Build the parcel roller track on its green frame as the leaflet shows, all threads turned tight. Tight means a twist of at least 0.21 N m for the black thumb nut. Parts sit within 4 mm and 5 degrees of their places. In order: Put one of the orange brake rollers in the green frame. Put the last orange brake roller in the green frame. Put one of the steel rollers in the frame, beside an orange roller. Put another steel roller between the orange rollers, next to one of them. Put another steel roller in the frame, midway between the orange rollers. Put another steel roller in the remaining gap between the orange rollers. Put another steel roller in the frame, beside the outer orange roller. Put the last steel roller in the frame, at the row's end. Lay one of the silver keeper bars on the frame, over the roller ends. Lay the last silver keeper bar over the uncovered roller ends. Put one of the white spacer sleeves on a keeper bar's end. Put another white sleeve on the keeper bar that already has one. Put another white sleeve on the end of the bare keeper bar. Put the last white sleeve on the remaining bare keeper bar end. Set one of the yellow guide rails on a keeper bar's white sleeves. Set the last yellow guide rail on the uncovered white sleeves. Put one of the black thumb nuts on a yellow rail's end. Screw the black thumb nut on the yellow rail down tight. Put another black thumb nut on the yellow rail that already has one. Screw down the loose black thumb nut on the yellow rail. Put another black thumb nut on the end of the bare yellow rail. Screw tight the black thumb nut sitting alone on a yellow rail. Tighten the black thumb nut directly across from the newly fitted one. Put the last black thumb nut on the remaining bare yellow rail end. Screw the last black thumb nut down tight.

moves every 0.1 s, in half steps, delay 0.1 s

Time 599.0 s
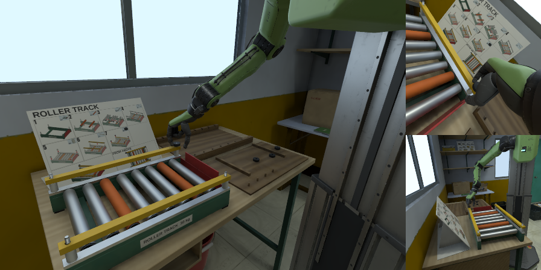C520 R480580437500600500405500532025t515520624i515576626m507543574r490541566e557486451

R498502517i500497499
R497502520
R498504522i499498499
R503504523
R508502523i498498500
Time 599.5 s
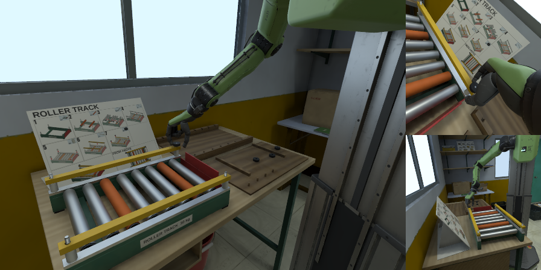C520 R478580440499600500405499532024t515520624i516574625m507543574r490541566e556485452

R510502519
R512502514i498496500
R511500508499500498500i499496499
R511498503499500498500i500495499
R510500502
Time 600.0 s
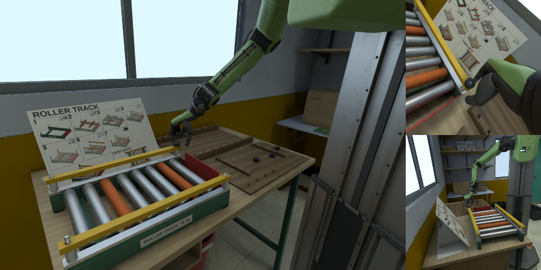C520 R481580444501600499405501532025t515520624i513577625m507543574r490541566e555481453

R509500500499500498500i501493500
hold
Ri501493500
Ri502493499
hold
Ri502493499
Ri502493499
R502498499
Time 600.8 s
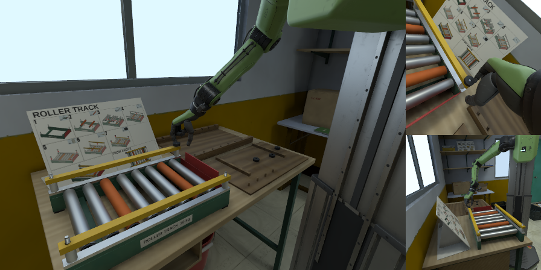C520 R482580444502600499406502533024t515520624i514575625m507543574r490541566e554480454

R499496507i502493499
R492496511501500502500i501493499
R481498503502500504500
R475500491501500506500i500502500
R477500474503500505500i499505501
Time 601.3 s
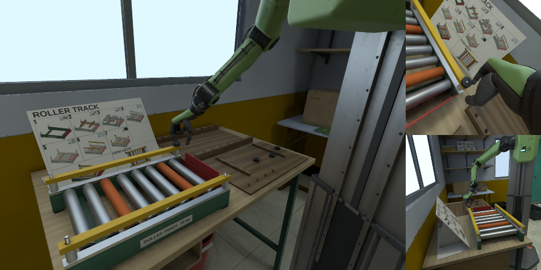C520 R480580446501600500405501533021t515520624i516568624m507543574r490541566e554480454

R487500462i499505501
R503500458500500500500
R513500466499500498500
R519500485498500496500
R515498503
